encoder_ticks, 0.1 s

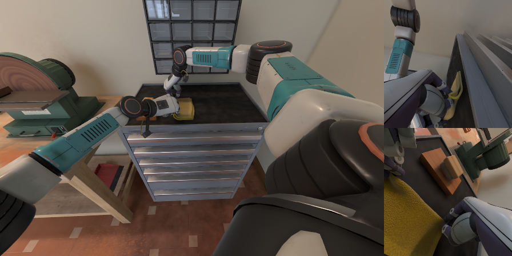R joints 102 63 -105 72 96 -58 -42, 604 -475 29, 2 -39 -92, 72 64 -26, 0, tips 20 47 119, 24 61 123, 8 52 121, -8 28 64, -17 31 57. L joints 76 -8 -83 66 107 -27 -82, 493 -366 31, 41 -59 -70, 54 77 -34, 0, tips 15 -43 121, 23 -57 122, 5 -45 120, -8 -29 64, -17 -31 56. Torso joints 406. Camera 105 -62 362, 51 -55 -66, -73 -68 0
3210,2770,859,2868,3143,1393,1572,0,20,47,119,24,61,123,8,52,121,-8,28,64,-17,31,57,2911,1958,1099,2798,3266,1736,1114,0,15,-43,121,23,-57,122,5,-45,120,-8,-29,64,-17,-31,56,406

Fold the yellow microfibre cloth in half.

3206,2760,857,2863,3139,1396,1578,0,20,70,105,20,41,116,5,41,114,-8,29,64,-16,31,58,2912,1963,1093,2791,3303,1736,1082,0,20,-75,102,20,-40,116,4,-34,112,-8,-29,63,-16,-31,57,406
